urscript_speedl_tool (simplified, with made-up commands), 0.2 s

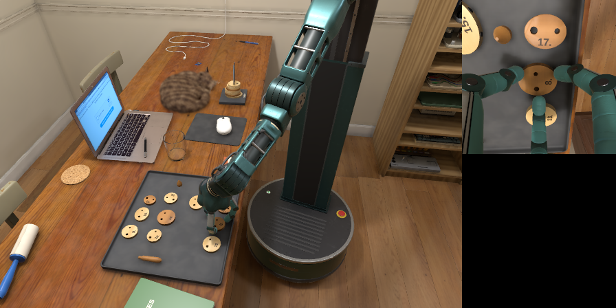R -59 800 597, 0 100 0, 72 0 -70, 43, tips 0 -30 152, 26 15 153, -26 15 153. Base. Camera 827, -1 67 75, 100 2 0

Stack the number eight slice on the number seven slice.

speedl(in_tool([0.000, 0.001, 0.004, 0.00, 0.00, 0.00]), a=5)
rq_move(179)
set_thumb([0.000, 0.000, 0.000])
set_index([0.000, 0.000, 0.000])
set_middle([0.000, 0.000, 0.000])
set_base([0.000, 0.000, 0.00])
